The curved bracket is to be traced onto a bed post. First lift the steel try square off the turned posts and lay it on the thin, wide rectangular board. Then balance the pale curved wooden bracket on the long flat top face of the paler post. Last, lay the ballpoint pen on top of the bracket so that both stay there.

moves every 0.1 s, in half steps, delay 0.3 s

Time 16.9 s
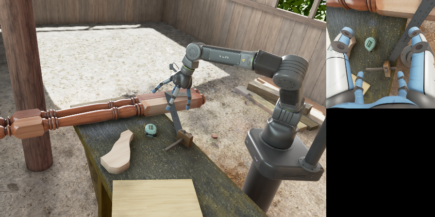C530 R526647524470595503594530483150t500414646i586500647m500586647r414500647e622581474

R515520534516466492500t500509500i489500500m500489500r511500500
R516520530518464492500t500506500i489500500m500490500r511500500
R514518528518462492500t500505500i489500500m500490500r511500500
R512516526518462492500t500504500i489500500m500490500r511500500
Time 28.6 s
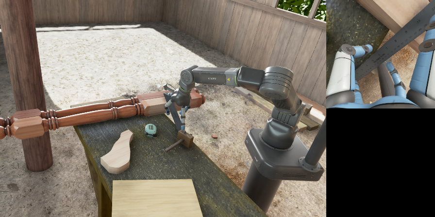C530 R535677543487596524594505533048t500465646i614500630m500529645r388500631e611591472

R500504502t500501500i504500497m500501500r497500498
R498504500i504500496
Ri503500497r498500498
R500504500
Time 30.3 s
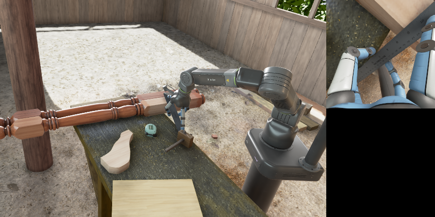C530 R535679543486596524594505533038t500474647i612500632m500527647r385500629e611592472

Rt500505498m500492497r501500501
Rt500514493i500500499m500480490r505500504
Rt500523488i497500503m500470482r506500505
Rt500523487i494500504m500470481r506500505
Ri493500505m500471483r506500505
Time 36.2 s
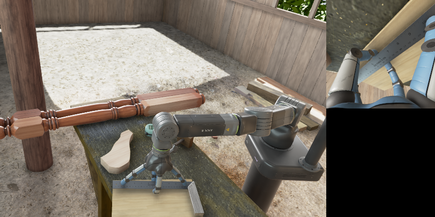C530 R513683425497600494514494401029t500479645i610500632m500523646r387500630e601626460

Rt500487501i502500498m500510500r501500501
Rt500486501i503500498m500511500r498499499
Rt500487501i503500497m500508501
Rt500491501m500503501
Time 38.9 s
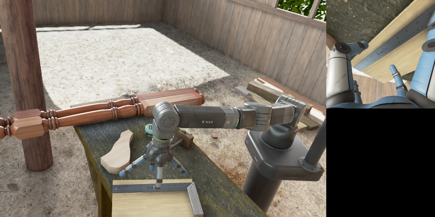C530 R510670428493599492523493403088t500447646i615500629m500551647r385500629e601620462

R465458547500466526500
R461472553502466526500e514482496
R459480555504466526500
R457488557506464524500
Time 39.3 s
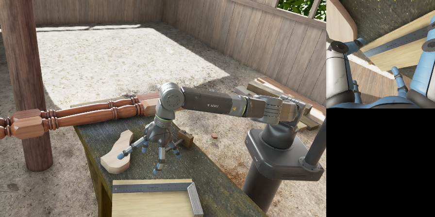C530 R504659436480597486544497410097t500443647i615500629m500556647r385500629e606611460

R455492557510464522500
R453500561512462518500
R451504563514462514500
R449514565514462506500
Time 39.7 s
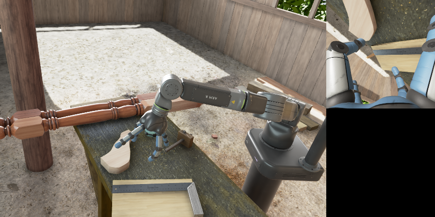C530 R496656446469594483563507423097t500443647i615500629m500556647r385500629e606609461

R447522565516462502500
R449538563514462496500
R453552557510462492500
R461568549508466490500
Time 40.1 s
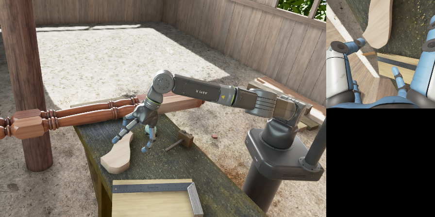C530 R487658458467593484579518441097t500443647i615500629m500557647r385500629e598612470

R471574538504472492500
R484556520502482496500
hold
R498506500500498500500
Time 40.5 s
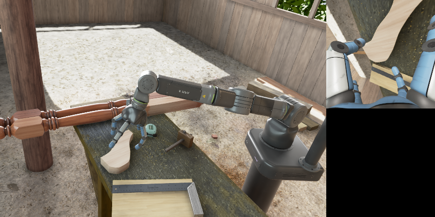C530 R480669467476596483591516462097t500443647i615500629m500557647r385500629e585622486

hold
hold
R496522498
R494544496
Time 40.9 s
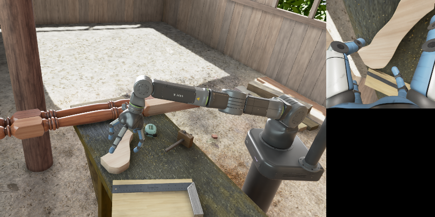C530 R479672468477596483592516465097t500443647i615500629m500557647r386500629e583624490

R492560496
R496554498
R498534500
hold
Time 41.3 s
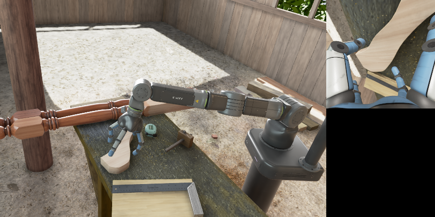C530 R478679468477596483592515465097t500443647i615500629m500557647r386500629e583627489

hold
hold
Rt500503500m500497500
Rt500505500m500495500
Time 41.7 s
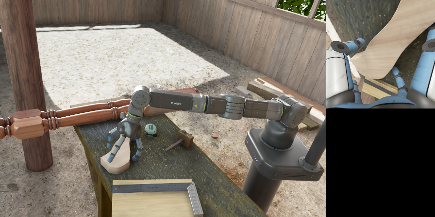C530 R478683468477596483592516465097t500444647i615501629m500556647r386500629e583629488

Rt500505500
Rt500505500m500495500
Rt500505500m500495500
Rt500505500m500495500
Rt500505500m500495500
R500502500t500499500m500495500
Rt500504499i499499501m500494499
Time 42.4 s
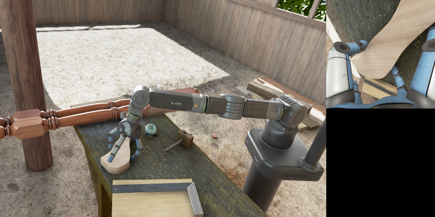C530 R478683468477596483592516465083t500450647i615501629m500550647r386500629e583629488

Rt500514497i495499504m500480495r503500503
Rt500525494i494500505m500468490r506500505
Rt500527492i494500505m500465488
R500498500t500528492i494500505m499465488r506500505
R500488500t500527492i494499505r506500505
R502476500i494499505r506500505
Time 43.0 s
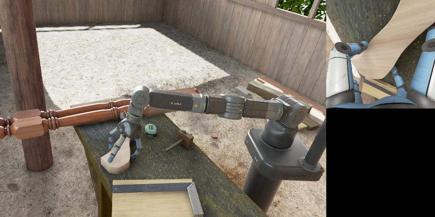C530 R478683468477596483592515465076t500453646i612501631m501545646r389500632e583629488

R504460500i494499505r506500504
R506454500i494499505
R504462502i494499505r503500502
Ri494498505r505500503
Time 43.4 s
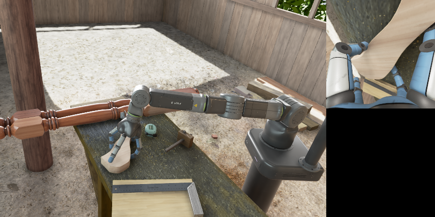C530 R478681468477596483592515465076t500453646i609501634m501545646r396500638e583627488

Ri493498505
R500498500
hold
R500494502m498465488r502501501
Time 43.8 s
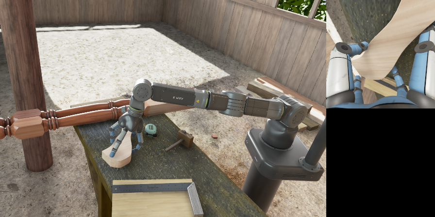C530 R479675468477596483592515465076t500453646i606502637m501545646r401499641e583625488

R504468510500502506500
R510442520500506510500
R520426528502510518500r502500501
R523432536502514522500
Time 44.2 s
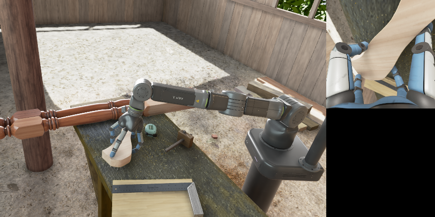C530 R479675468477596483592515465076t500453646i602502639m501545646r404500642e584624487

R527438542502514524500
R535444561502516520500
R545450581502520516500
R552460595502522510500
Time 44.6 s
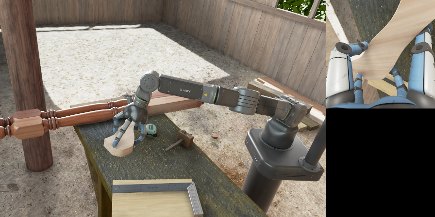C530 R481663473465593485587526459076t500453646i602502639m501545646r405500643e596611473

R554472603500524502500e536466485
R556484605500524498500
R556492605498524496500
R556496605498524496500
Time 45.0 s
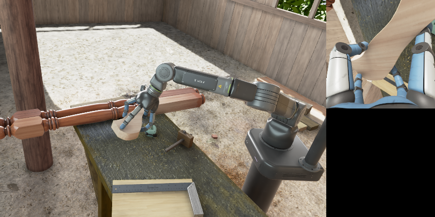C530 R489655488455589490579534449076t500453646i602502639m501545646r405500643e605602468

R554498605498526496500
R554496607500526498500
R556498605500526498500
R556498607500526498500
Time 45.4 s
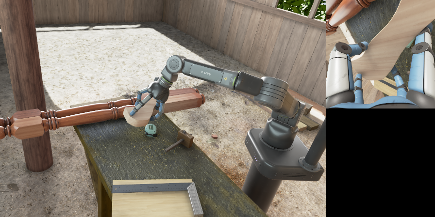C530 R499654508456590495571532437076t500453646i602502639m501545646r405500643e608598468

R556498605498526498500
R554498605500526498500e492494516
R556498605500524498500e490496518
R554502605500522496500
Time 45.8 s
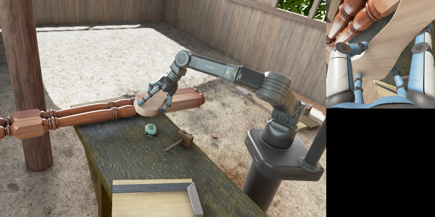C530 R510653527457590502560530426076t500453646i602502639m501545646r405500643e609594471

R554506605498520492500
R550512601496518482500
R546520595492516474500
R535536573490512474500
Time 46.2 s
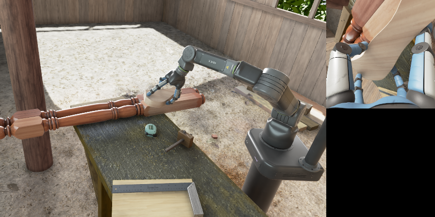C530 R520654547459591508548529417076t500453646i602502639m501545646r405500643e606593475

R523550548492510480500m497465488r502500501
R514552524496506490500
R508546512
R504526504
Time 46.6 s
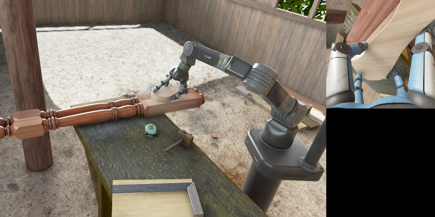C530 R528659563473596507544518412076t500453646i602502639m501545646r405500643e598596486

R500512502500500500500
R500500500
hold
hold
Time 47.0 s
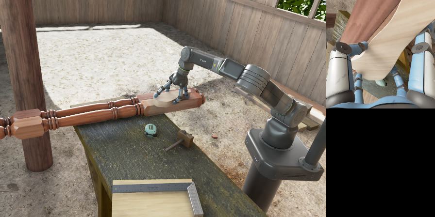C530 R529667565476597506543516411076t500453646i602502639m500545646r406500644e596598487

R500500500t500515497i501499500m498480496
Rt500501500i500499500m500498500r501500500
Rt500499500i500499500m500501500r499500500
Rt500498500i499500501m500501500r499500500
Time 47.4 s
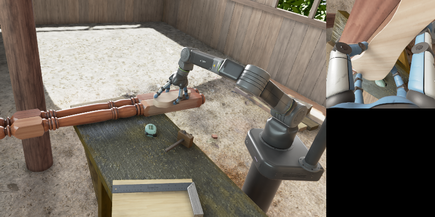C530 R529667565477597506543516411076t500453646i602502639m500545646r406500644e596598487

Rt500499500m500501500
Rt500498500m500502500r501500500
Rt500493500i504499497m499508500r493500495
Rt500492500i509498493r487500491
Rt500496500r484500489
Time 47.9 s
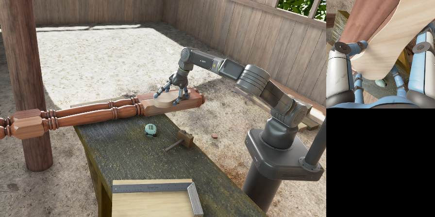C530 R529667565476597506543516411082t500450647i602502639m501548647r406500644e596598487

Ri505499496r487500491
R500490500i504499497r491500493
R502470498t500501500i504499497r495500496
R502446496
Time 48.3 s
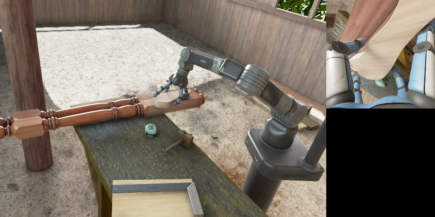C530 R529667565476597506543516411095t500443647i607501636m500555647r393500635e596598487

R502428496i504500496r498500498e512484500
R502432496i504500496
R502458498
hold
